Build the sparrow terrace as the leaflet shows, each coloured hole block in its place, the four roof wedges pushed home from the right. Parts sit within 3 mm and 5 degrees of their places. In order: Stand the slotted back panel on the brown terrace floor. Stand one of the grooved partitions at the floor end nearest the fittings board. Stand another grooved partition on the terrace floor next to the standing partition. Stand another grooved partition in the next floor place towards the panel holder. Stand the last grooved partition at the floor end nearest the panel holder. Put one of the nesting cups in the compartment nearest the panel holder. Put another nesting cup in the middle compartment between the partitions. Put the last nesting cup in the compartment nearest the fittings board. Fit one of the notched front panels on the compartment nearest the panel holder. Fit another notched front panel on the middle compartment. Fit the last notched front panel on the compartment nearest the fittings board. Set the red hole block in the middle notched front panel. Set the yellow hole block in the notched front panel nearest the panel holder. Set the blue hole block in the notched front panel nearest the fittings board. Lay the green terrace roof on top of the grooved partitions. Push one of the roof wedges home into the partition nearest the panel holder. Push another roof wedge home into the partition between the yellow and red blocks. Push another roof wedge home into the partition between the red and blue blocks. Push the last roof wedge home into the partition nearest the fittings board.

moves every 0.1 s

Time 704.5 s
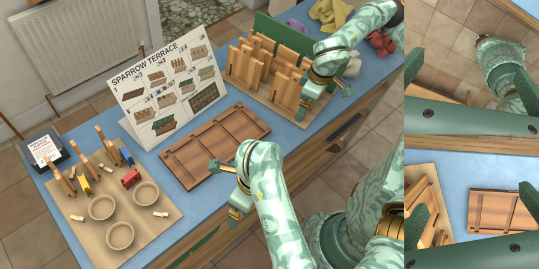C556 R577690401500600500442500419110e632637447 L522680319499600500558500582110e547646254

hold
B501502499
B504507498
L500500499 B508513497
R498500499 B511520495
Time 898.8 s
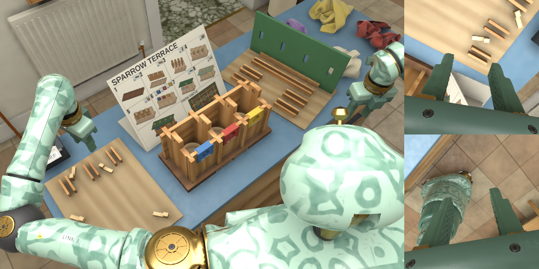C556 R612688390501600500599499512044e666637342 L415687367500600500416500554044e408651297

B500499501
B502494509
B507484524
B512473541
B516465555
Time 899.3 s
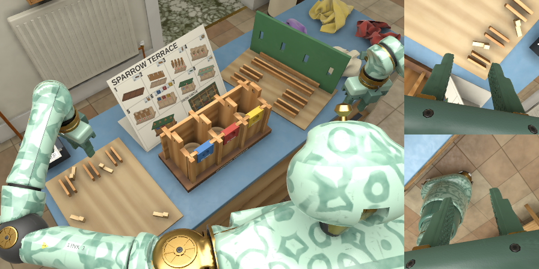C556 R610687398501600501598499519044e667637354 L415687361500600500413500549044e413651291

B518459563
B519457567
B519458565
B517463558
B513470546
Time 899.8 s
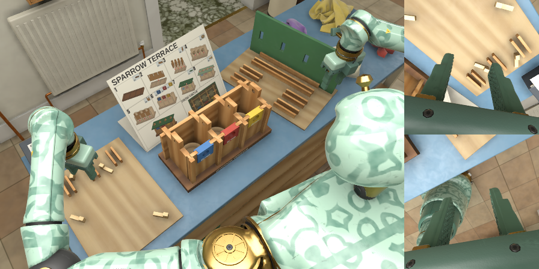C556 R600688424501600501591499541044e665637394 L419686342500600500404500527044e433651273

B509480531
B504491514
hold
hold
hold
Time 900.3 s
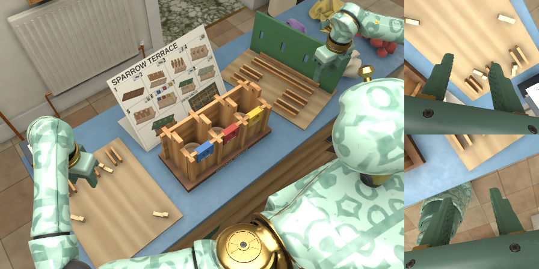C556 R596688429501600501589499546044e663637404 L420687337500600500402500521044e438651270

hold
R500499511503498502496
R499498522506497505500
R498499535509495508500
R498501545511494510500
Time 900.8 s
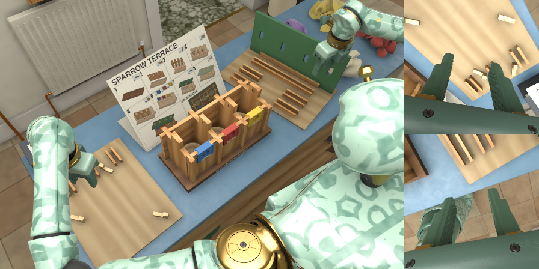C556 R595687438494599508586501550040e664638403 L420687338500600500402500521044e438651270

R499502552513493510500
R499501555514493511500
R498500555515493512500
R498500555515492512500
R498500555515492511500
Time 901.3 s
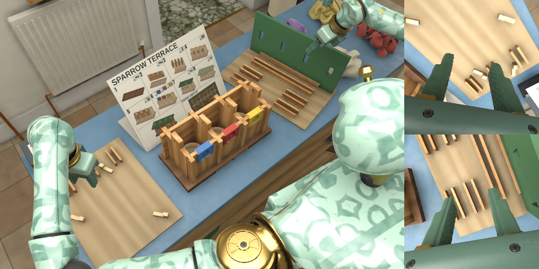C556 R595688467473592529578503562040e664643403 L420687338500600500402500521044e438651270

R498500555515493511500
R498500553514493511500
R499499549513493511500
R499499542512495509500
R500501534510496507500
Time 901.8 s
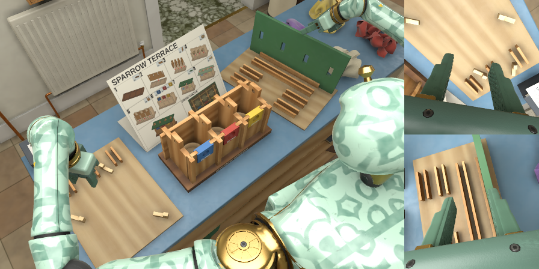C556 R595689494453576544569501572040e657649407 L420687338500600500402500521044e438651270

R500506521506497505500
R500509511503499503500
R499506504502500501500
hold
hold
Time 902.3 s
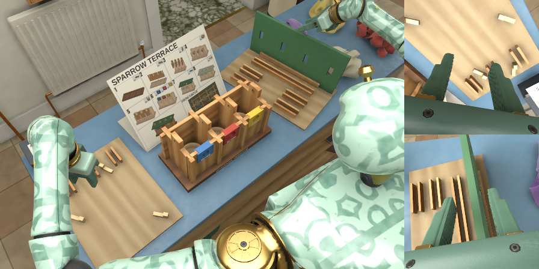C556 R595692500448571547567499574040e654652409 L420687338500600500402500521044e438651270

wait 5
R499499500
hold
hold
hold
R501508499
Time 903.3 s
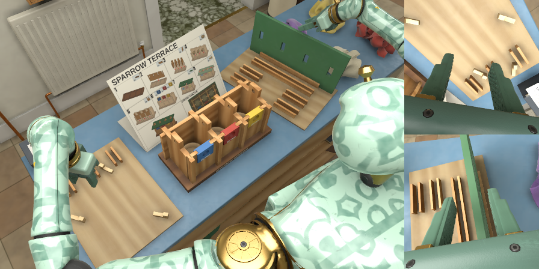C556 R594692500448571548567499574040e654652409 L420687338500600500402500521044e438651270

R501516499
R501521499
R500522500
R500518500
R500511499
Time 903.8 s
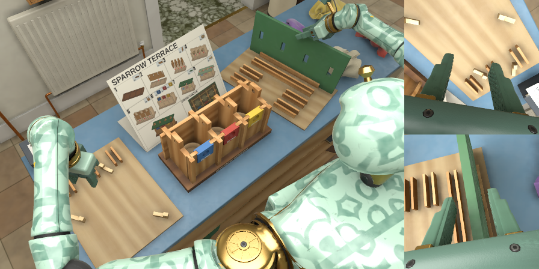C556 R595702500448571547567499574040e653657408 L420687338500600500402500521044e438651270

R501506499
hold
hold
R500499500500500500460
hold
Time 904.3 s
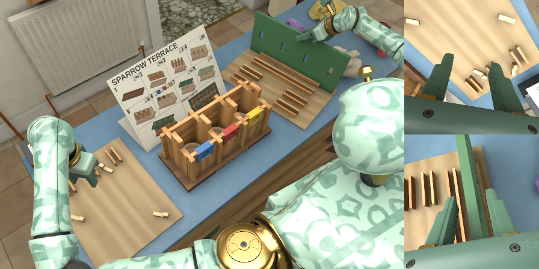C556 R595703500448571547567499574019e653657408 L420687338500600500402500521044e438651270

hold
hold
hold
hold
R500489499
R500478499e504487499
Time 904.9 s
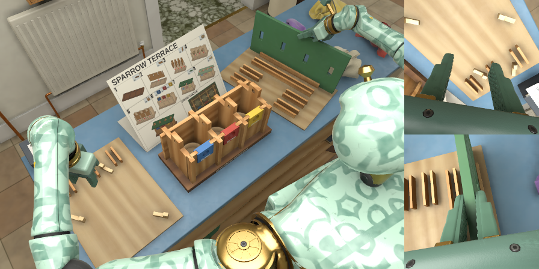C556 R595701500449572547567499574012e653657408 L420687338500600500402500521044e438651270

R499466497502499500500
R498462492504497499500
R497471484508494497500
R496484477512491495500
R495494473513489493500
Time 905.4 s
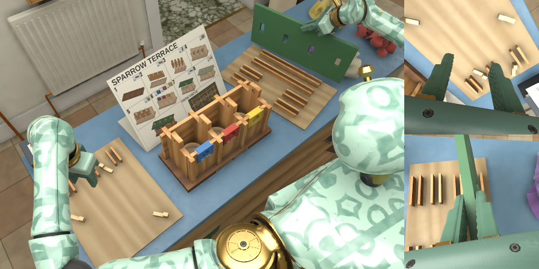C556 R593688493449569551558484580012e661650405 L420687338500600500402500521044e438651270

R494497472512489492500
R493498472512490493500
R492498472513490493500
R492499472513489493500
R492498472513489494500
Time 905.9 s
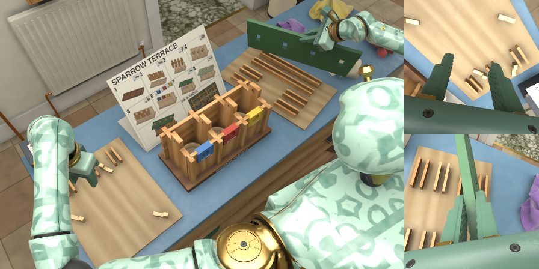C556 R589688478448564557538458582012e670650399 L420687338500600500402500521044e438651270

R492498471514490495500
R491498471514491495500
R490498470514490495500
R489498470515490496500
R488498470515490497500
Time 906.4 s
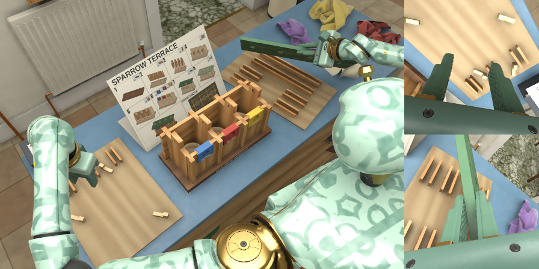C556 R583688463442553562519434573012e676651393 L420687338500600500402500521044e438651270

R488497471515491497500
R491497479511493498500
R494497487507495499500
R497498492505497499500
R497498493505498499500
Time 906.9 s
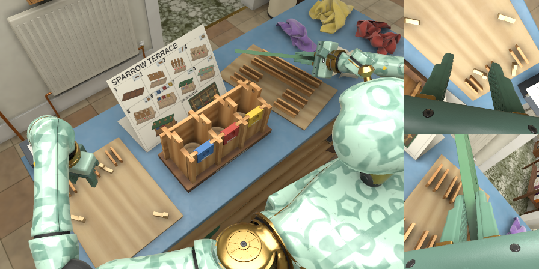C556 R579688454438546563509424564012e679652391 L420687338500600500402500521044e438651270

R497498492505498500500
R494498490505497500500e501509498
R494498491505497500500e501519496
R497498492505497500500e502524493
R496496490506497500500e501531491
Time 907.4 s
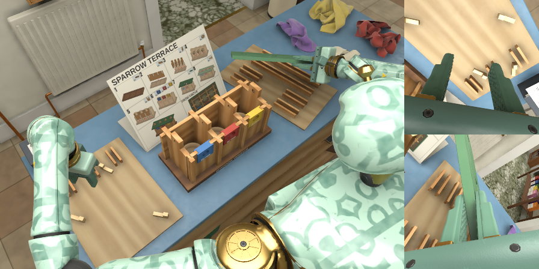C556 R576688449435542563505419559012e679658390 L420687338500600500402500521044e438651270

R496495489507497500500e499538488
R495496489508497501500e498539486
R496496490508497501500e497535486
R495496489507496501500e495534486
R491496483509494501500e490544480
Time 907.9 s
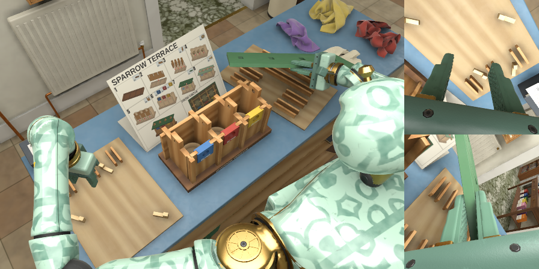C556 R573687443430536562500413550012e678677383 L420687338500600500402500521044e438651270

R485497474513492501500e482556472
R481496468515490502500e478557467
R479495466516489503500e479545469
R477496465516489503500e483533474
R474498463515488503500e485524479
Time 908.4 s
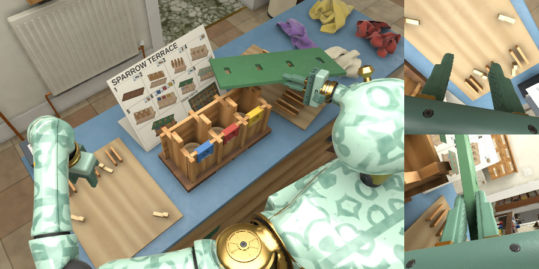C556 R561687426418519554495403526012e668701369 L420687338500600500402500521044e438651270

R471498461514487503500e484521482
R469497460513487503500e479522482
R467498460511487504500e475523483
R465498461510487505500e472521485
R463499463508487504500e473516494
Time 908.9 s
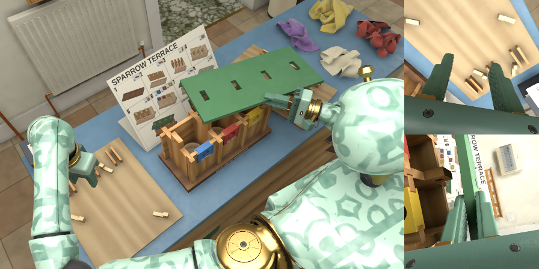C556 R543687405406505534497400505012e656713360 L420687338500600500402500521044e438651270

R462499463506486503500e475510504
R462499465504487503500e476506511
R464499469503488502500e476504513
R472505475502490501500e482502510
R481512483501493501500e492501505
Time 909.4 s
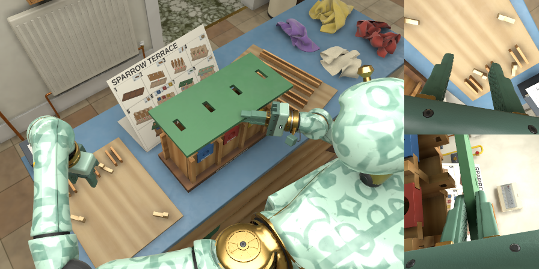C556 R525689390401502514498400500012e644716365 L420687338500600500402500521044e438651270

R490516490e499500502
R497515496501499501500e504499500
R500511499
hold
hold
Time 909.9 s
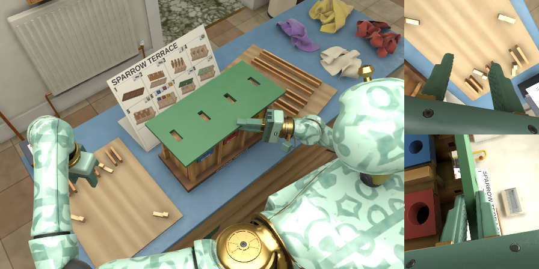C556 R523695388401503512497400501012e644716365 L420687338500600500402500521044e438651270

hold
R500498499502500502500
R500498499502500503500
R501499499
R502501499502502502500
R502502499503503503500
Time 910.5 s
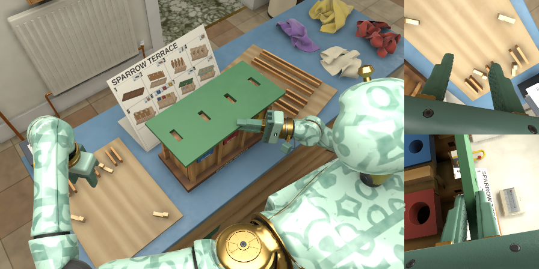C556 R523696388401501513499400500012e644716364 L420687338500600500402500521044e438651270

R501503498
R500503498502501502500
R500503499
R500502499e499502494
R501503499e499502495
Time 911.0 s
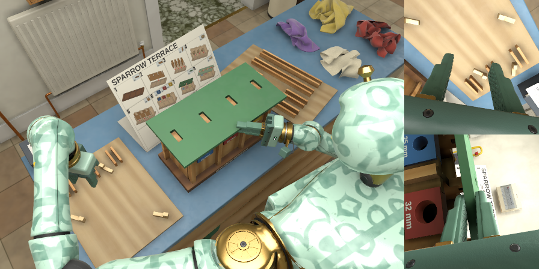C556 R523698388401500515500400498012e644718360 L420687338500600500402500521044e438651270

Re500501496
hold
hold
R500498499
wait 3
R501497499
hold
hold
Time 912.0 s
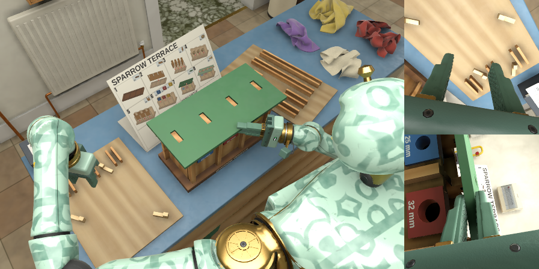C556 R523699388401500515500400498012e644718359 L420687338500600500402500521044e438651270

R500499499
R500504499
R500510499
R501512499
R501512499
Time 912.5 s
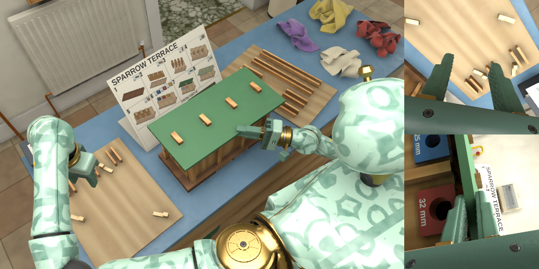C556 R524704388401499515500400498012e646717359 L420687338500600500402500521044e438651270

R500509499
R500506499
hold
hold
R500498500
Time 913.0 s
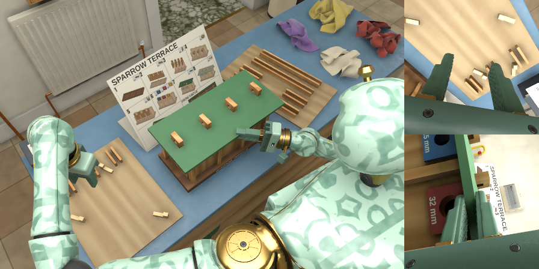C556 R523707388401500515500400498012e646717360 L420687338500600500402500521044e438651270

hold
R501499499500500500522
hold
hold
hold
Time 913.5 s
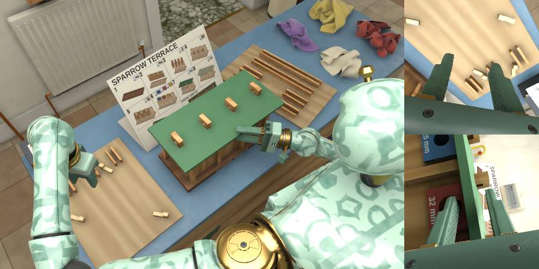C556 R524706387401500515500400498034e646717359 L420687338500600500402500521044e438651270

R500500500
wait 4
R500500500
R500501500
hold
hold
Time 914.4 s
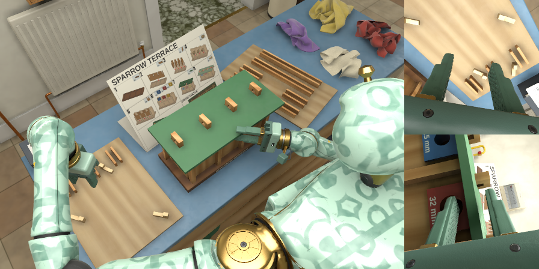C556 R523707387401500515500400498034e646717360 L420687338500600500402500521044e438651270

hold
R510500499
R522500497
R534499496
R541498498500500497500
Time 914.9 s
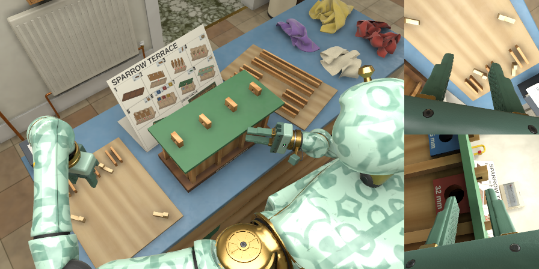C556 R534707386401501515499400498034e656713360 L420687338500600500402500521044e438651270

R544496507499500489500
R543493516497500481500
R539491524496501475500
R534491528495501472500
R532490530495501470500
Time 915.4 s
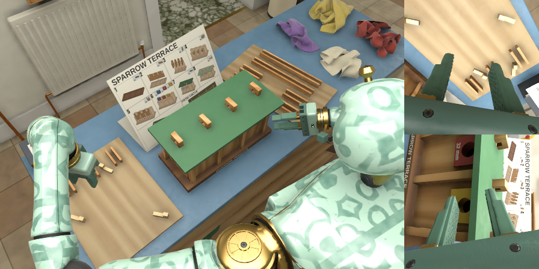C556 R556703397410541515460409505034e673697368 L420687338500600500402500521044e438651270

R532489531495501470500
R534489531495502470500
R535488530495502470500
R535487529495502471500
R536486529495501471500
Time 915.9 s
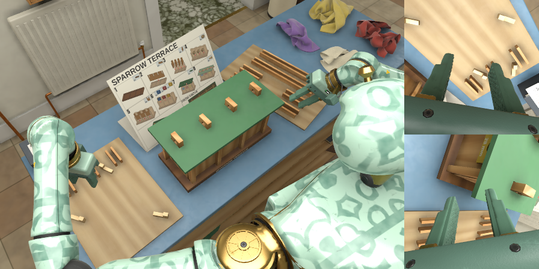C556 R574697413445583511419444515034e673673390 L420687338500600500402500521044e438651270

R536486530494501470500
R536485529494501470500
R533485527495501473500
R530486524496501476500
R523489518497501480500
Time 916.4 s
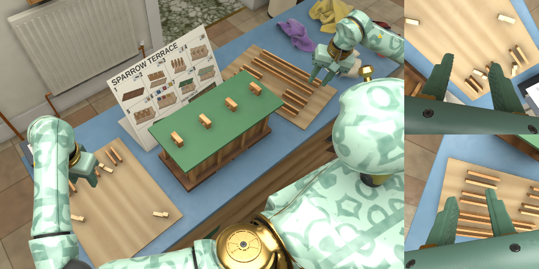C556 R592689427490599502403489521034e664658403 L420687338500600500402500521044e438651270

R516492513498500485500
R509496508499500492500
hold
hold
hold
B500496500
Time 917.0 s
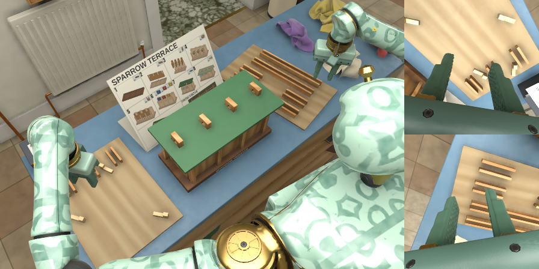C556 R596688430500600500402500522034e660653405 L420686338500600500402500521044e438651270

B502486500
B504472499
R504501502 B505460499
B505454499
B505456499
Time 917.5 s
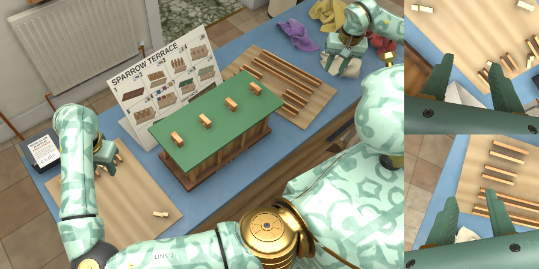C556 R609688440500600500402500522034e674653414 L433686348500600500402500522044e451651280

B504465499
B502479500
hold
hold
hold
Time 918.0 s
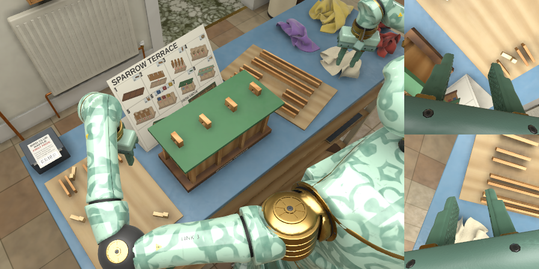C556 R618688445500600500402500522034e682653420 L441687353500600500402500522044e459651285

hold
hold
hold
hold
hold
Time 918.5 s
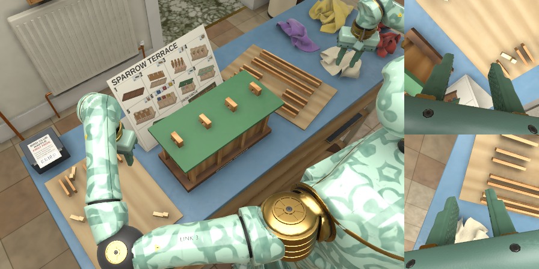C556 R617688445500600500402500522034e682653420 L441687353500600500402500522044e459651285

hold
hold
L505507497499492499486
L510515494498484498500
L514523491497477498500
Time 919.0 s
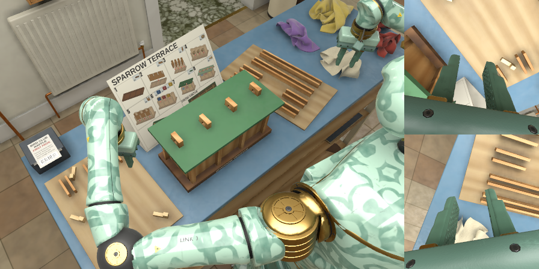C556 R617688445500600500402500522034e682653420 L443690352501600499401501510030e459651284

L517527489497474498500
L518529488497473498500
L518529488497472497500
L517529489496472497500
L517529489496472498500
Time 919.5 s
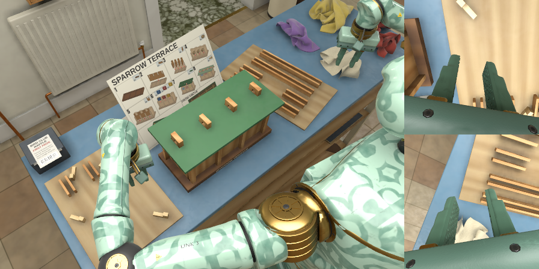C556 R617688445500600500402500522034e682653420 L452706346508600495409505460030e461653278

L518529489497473498500
L518528489497473498500
L517528489497472497500
L517529489497472497500
L517529489497472498500
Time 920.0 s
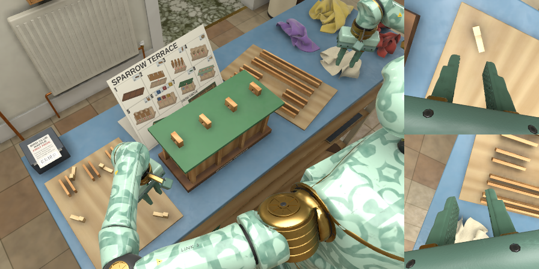C556 R617688445500600500402500522034e682653420 L461722340515599494441504419030e462654273

L517529489497473498500
L516527491497475498500
L514525492497479498500
L509520495498486499500
L504515497
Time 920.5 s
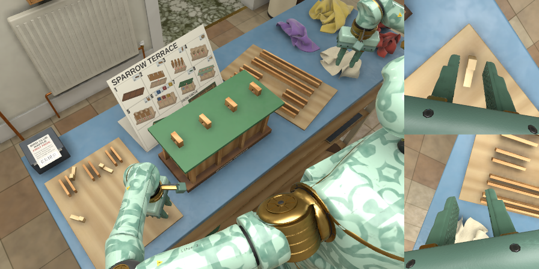C556 R617688445500600500402500522034e682653420 L469736336520598496479501402030e463655271

L501508499500498500500
hold
hold
hold
L500508500
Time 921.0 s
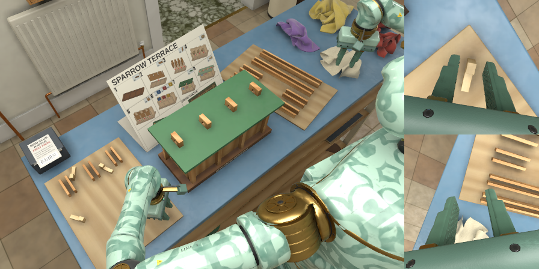C556 R617688445500600500402500522034e682653420 L469738336520598497481501402030e463656271

L499517499
L499518499
L499514499
L500507499
hold
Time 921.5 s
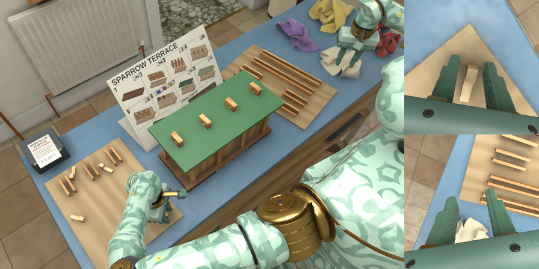C556 R617688445500600500402500522034e682653420 L469745335520598497481501402030e463659273

hold
L500500500500500500470
hold
hold
hold
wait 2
